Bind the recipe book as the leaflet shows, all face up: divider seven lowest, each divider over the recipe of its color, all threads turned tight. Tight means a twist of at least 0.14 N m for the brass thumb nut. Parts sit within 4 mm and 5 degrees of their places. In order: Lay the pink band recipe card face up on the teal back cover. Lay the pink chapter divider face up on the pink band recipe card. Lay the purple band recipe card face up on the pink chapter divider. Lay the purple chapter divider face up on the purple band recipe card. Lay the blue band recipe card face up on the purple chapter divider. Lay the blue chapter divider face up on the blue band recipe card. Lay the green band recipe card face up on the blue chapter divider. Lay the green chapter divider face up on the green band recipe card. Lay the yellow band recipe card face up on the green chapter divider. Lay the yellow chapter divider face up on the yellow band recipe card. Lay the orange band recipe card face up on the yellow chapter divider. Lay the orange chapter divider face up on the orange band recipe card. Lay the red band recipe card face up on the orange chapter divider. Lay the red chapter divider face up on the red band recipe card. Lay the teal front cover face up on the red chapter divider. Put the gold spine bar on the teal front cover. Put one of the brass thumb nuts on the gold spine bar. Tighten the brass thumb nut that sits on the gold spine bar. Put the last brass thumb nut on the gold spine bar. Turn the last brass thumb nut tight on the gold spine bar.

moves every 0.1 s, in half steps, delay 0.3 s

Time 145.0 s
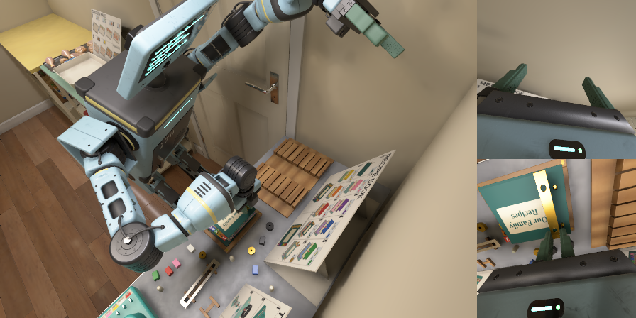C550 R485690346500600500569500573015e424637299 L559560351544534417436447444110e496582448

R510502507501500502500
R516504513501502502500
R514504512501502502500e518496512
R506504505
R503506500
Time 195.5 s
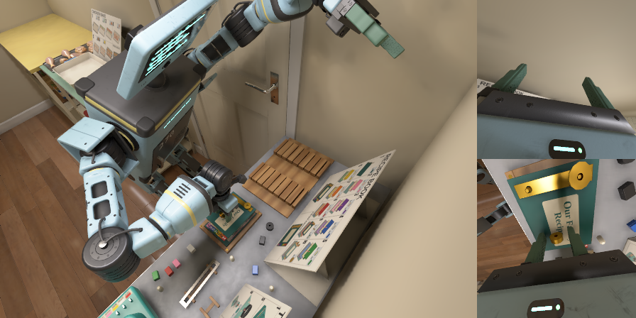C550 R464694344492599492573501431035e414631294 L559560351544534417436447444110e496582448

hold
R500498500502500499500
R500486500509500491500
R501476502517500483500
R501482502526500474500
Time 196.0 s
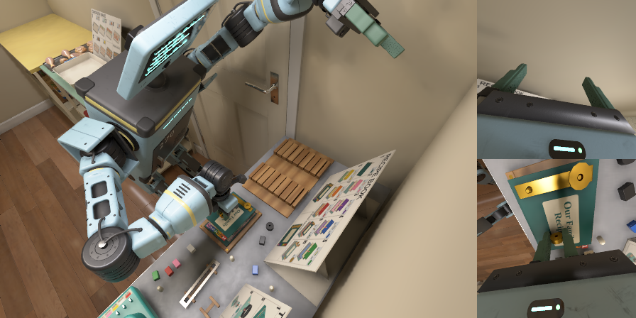C550 R464693344492599493573501431022e414631293 L559560351544534417436447444110e495582448

R502494503529500472500
R502500503531502471500
R503502505531502471500
R504502502531500471500
R504500502531500471500
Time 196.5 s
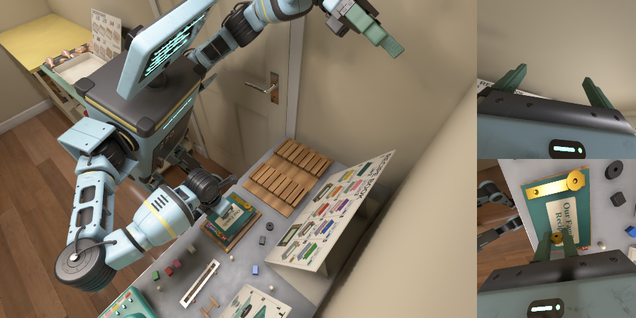C550 R465690344512598513573500431022e401632289 L559560351544534417436447444110e496582448

R502500503532500470500
R502500503532500470500
R502500503531500471500
R503500500531500471500
R503498500532500472500
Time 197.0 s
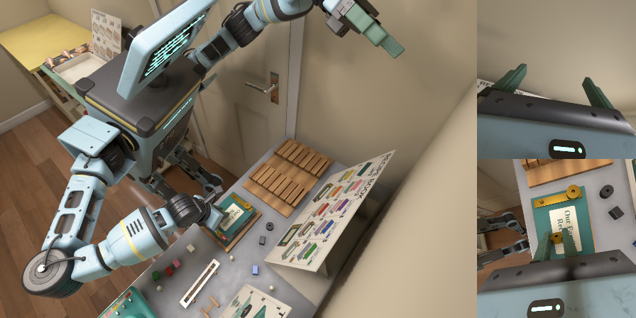C550 R466690345537584540573500431022e379637287 L559560351544534417436447444110e496582448

R501496502532500472500
R500496500531500471500
R500498497528500470500
R500498497529500472500
R500496500529500472500
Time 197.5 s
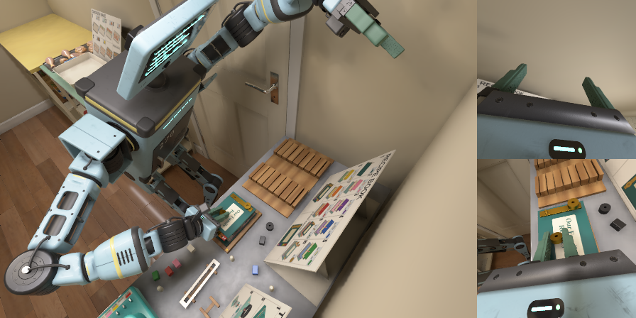C550 R466690345556556561573501432022e365640288 L559560351544534417436447444110e496582448

R500494500529502472500
R499494498529502472500
R500494497521500478500e493536510
R500496497509500489500
hold
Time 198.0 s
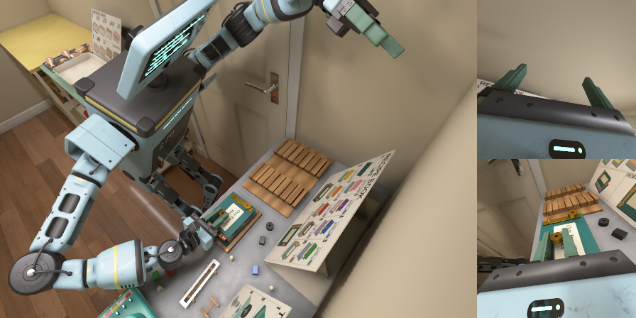C550 R466689345567522571573501431022e360646290 L559560351544534417436447444110e496582448

hold
R501506502
R501512502
R500514500
R498512501
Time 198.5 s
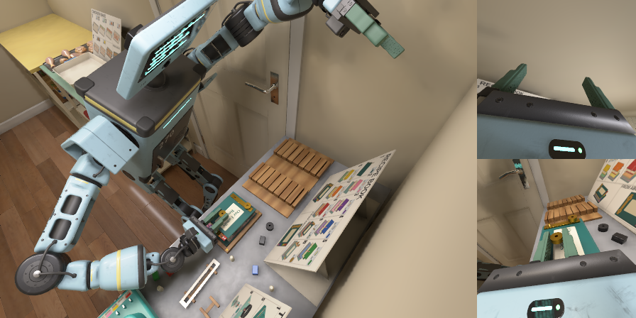C550 R466689344568513572573500431022e359651292 L559560351544534417436447444110e496582448

R498508501
R500506500
hold
R500500500500500500520
hold
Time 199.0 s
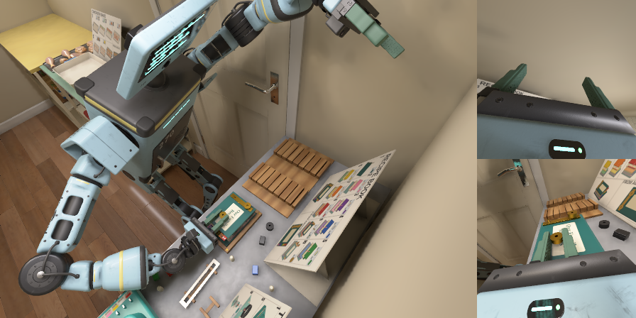C550 R466692345568513572573500431022e359652292 L559560351544534417436447444110e496582448

hold
hold
R500500500498500501500
R501498502490500510500
R501496502481500518500
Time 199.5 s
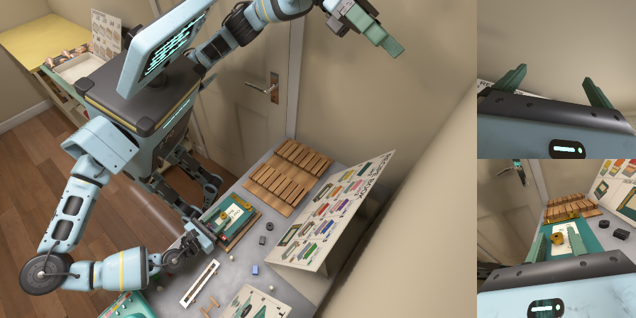C550 R466692345568513572573500431042e359653292 L559560351544534417436447444110e496582448

R500494500477500523500
R500496500477500523500
R500496500475500523500
R498496501474500526500
R500498500473500527500
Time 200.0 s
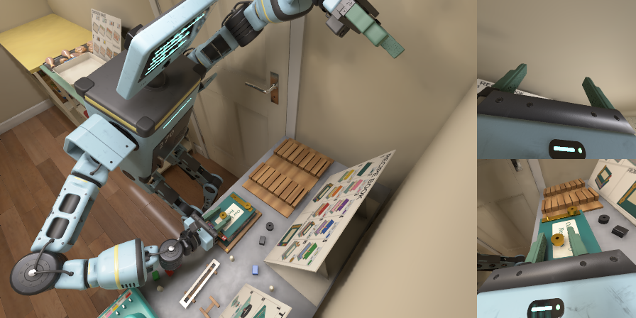C550 R466691345565531569573501431042e360647291 L559560351544534417436447444110e496582448

R500504500471500528497
R499506498468500530500e540484491
R499504496466500534500
R499502496466500534500
R498502497464500533500
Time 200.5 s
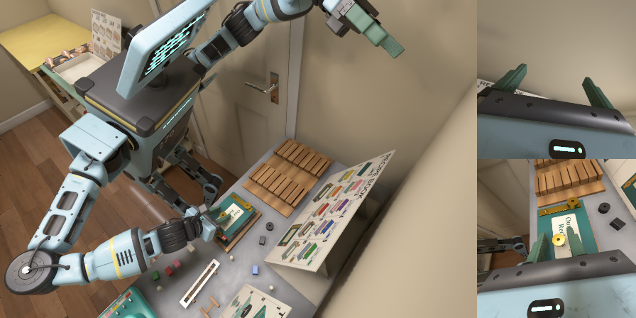C550 R466691345554562557573500431039e364641289 L559560351544534417436447444110e496582448

R498502497464500533500
R498500497466500534497
R498498497467500533500e590484505
R497496495466500532500
R497496495464500533500
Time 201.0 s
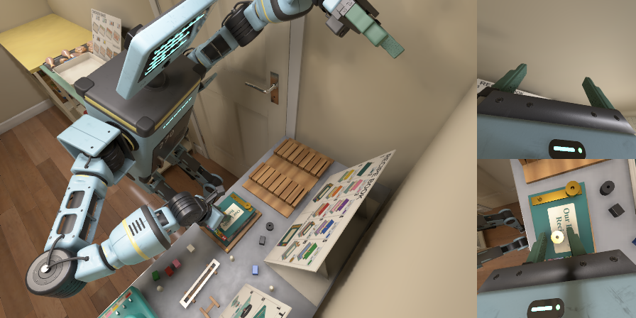C550 R465691344530590532573500431038e381638287 L559560351544534417436447444110e496582448

R497496495466500532500
R498496497476500522500
hold
hold
hold
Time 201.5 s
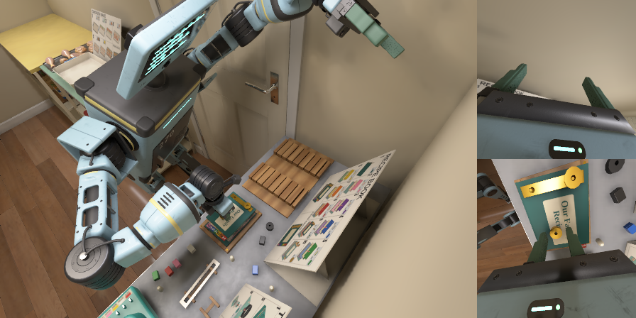C550 R465690343502600502572500431036e404634290 L559560351544534417436447444110e496582448

R498514501501500502500
R497526502
R498524501e500504500
R500512500500500500464
R500504500
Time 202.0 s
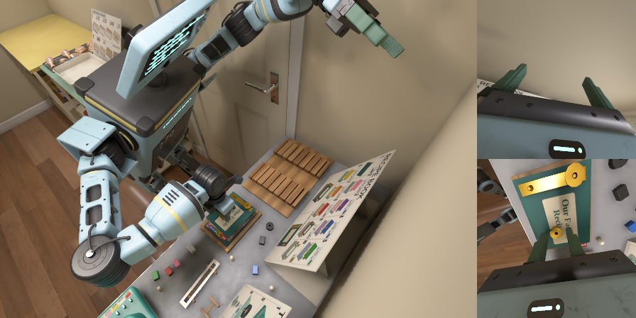C550 R464692343499600500572501431036e408634291 L559560351544534417436447444110e496582448

hold
hold
R498498501
R498478501
R503458500500494500500
R514458512500462500500
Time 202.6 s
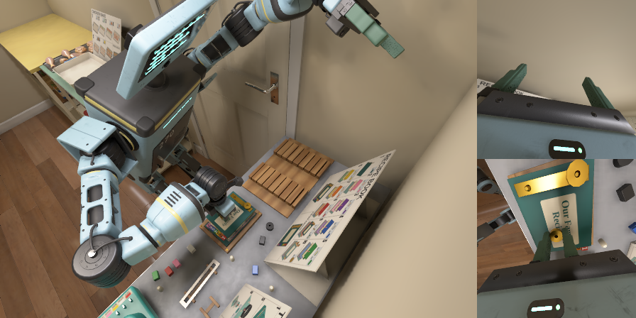C550 R464694343499600500572500431022e408634291 L559560351544534417436447444110e496582448

R524470527500426500500
R531484537499410498500e543490516
R532496538502408499500e547494521
R533504540502408499500e549498524
R532506538500410500500
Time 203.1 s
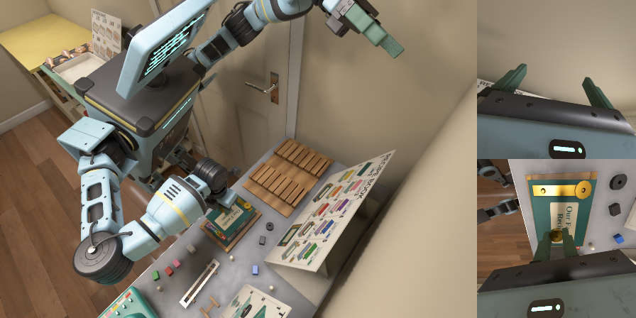C550 R467686346500600500589500454022e412631292 L559560351544534417436447444110e496582448

R528506532500408500500
R520510525500414500500
R509516513502446499500
R502516503
R500510500
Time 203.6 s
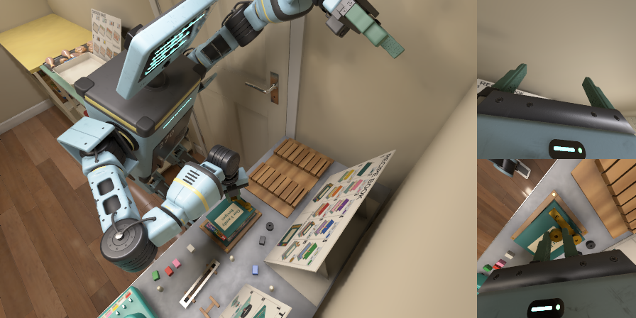C550 R475687356500600500593500538022e424631299 L559560351544534417436447444110e496582448

hold
hold
hold
R494500512498500501500
R487500524
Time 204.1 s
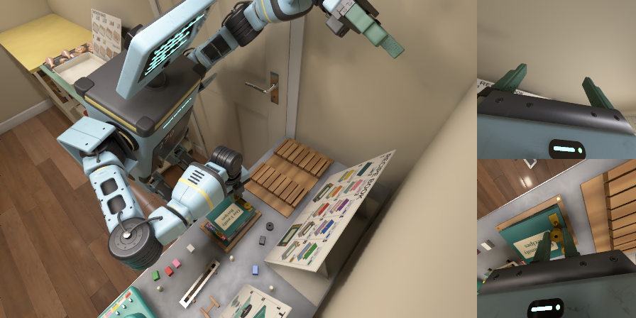C550 R476690358500600500581500558022e426633300 L559560351544534417436447444110e496582448

R491502519
R496504505
R500506500
R500506500
R500506500
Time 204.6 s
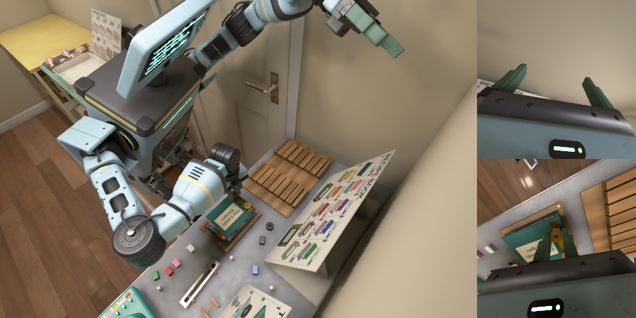C550 R475690361500600499581501558022e427633301 L559560351544534417436447444110e496582449

R500506500500508500500
R500504500500548500500e500498500
R500502500500590500500
R499500498500610500500
R499500498500616500500
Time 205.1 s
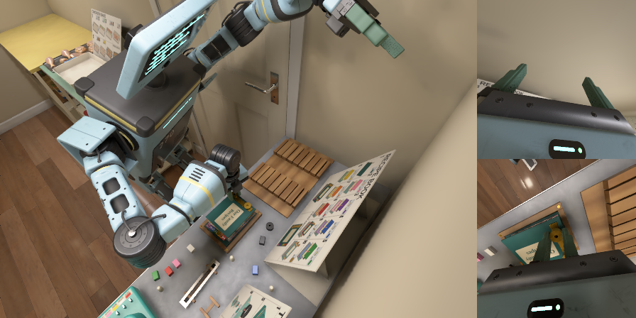C550 R475692361499600500585501552022e427634301 L559560351544534417436447444110e496582449

R497500500500616500500e496500498
R498500501500616500500
R498500501500616500500
R497500500500616500500
R497500500498616501500e499502498
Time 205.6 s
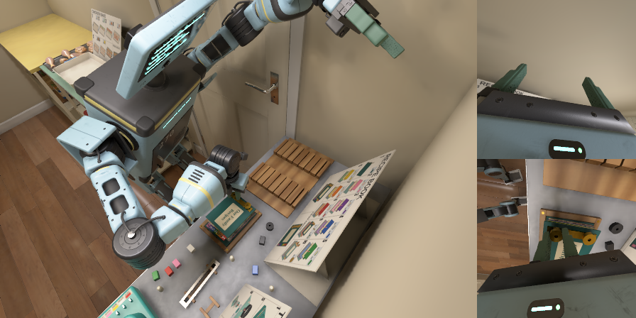C550 R474692361500600500588501453022e427635300 L559560351544534417436447444110e496582449

R500500500498616501500
R500500500498616501500
R498500501500616500500e500500500
R500500500499616498500
R500498500500616500500
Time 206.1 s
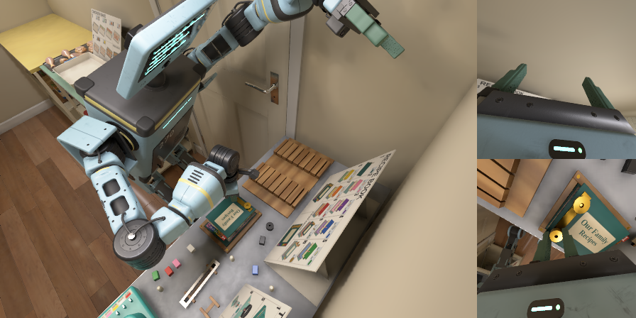C550 R474692361500600501499501400022e426636300 L559560351544534417436447444110e496582449

R501498502500616500500
R501498502498616501500e504502502
R501498502500616500500
R501498502500610500500
R500498500500582500500
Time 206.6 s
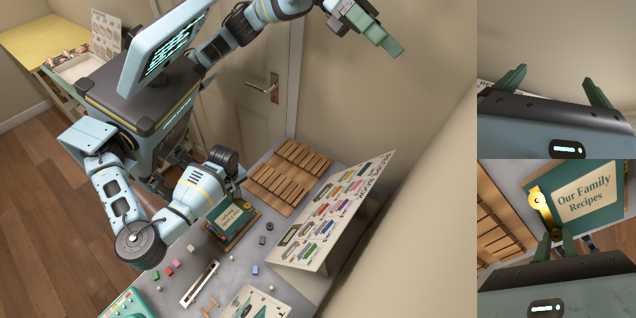C550 R474692362501600500411501454022e426638300 L559560351544534417436447444110e496582448

R500498500500548500514
R500498500500522500500
hold
hold
R500502500498492501500
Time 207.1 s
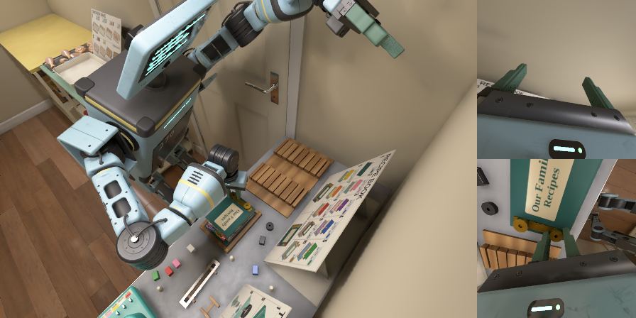C550 R474692362501600500404501526033e426639301 L559560351544534417436447444110e496582448

R500502500498454501500e502490499
R500500500500414500500
R499498498500394500500
R499500498501390502500
R499500498501390502500e500490500
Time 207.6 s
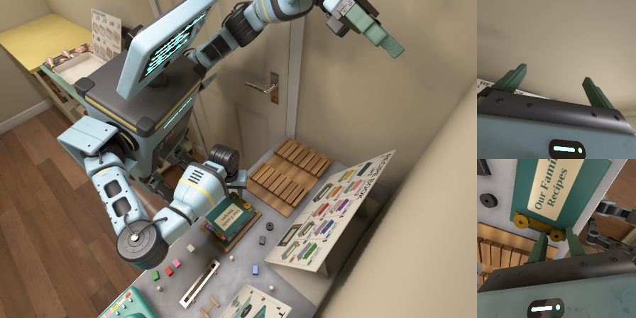C550 R474692362501600499400501504036e427638301 L559560351544534417436447444110e496582448

R499500498502390499500
R500500500502390499500
R502500499500390500500
R502500499500390500500e499494498
R502500499500390500500
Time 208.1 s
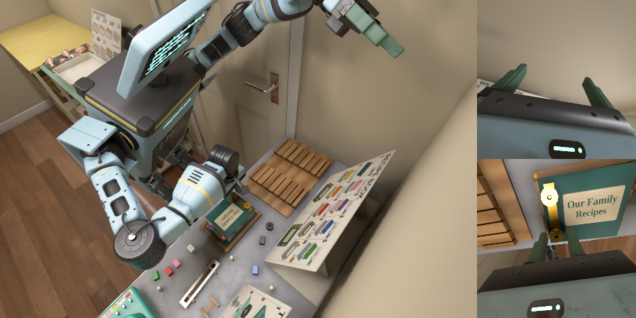C550 R474692361500600501445501417036e426636300 L559560351544534417436447444110e496582448

R500500500500390500500
R500500500500390500500e503494500
R500500500502390499500
R500500500502390499500
R502500499500390500500e501494502
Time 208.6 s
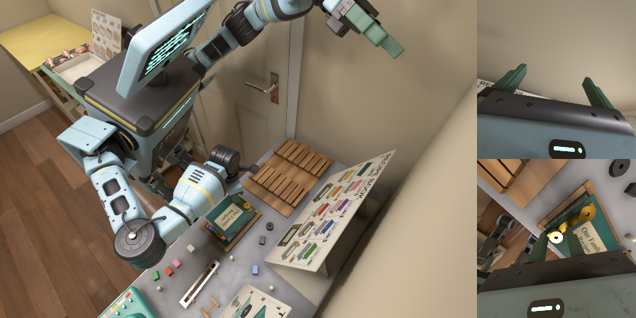C550 R474692361499600500543500410036e427636301 L559560351544534417436447444110e496582449

R503500500500390500500
R501500502500390500500
R500500500500390500500
R500500500500390500500e504490502
R501500502500390500500
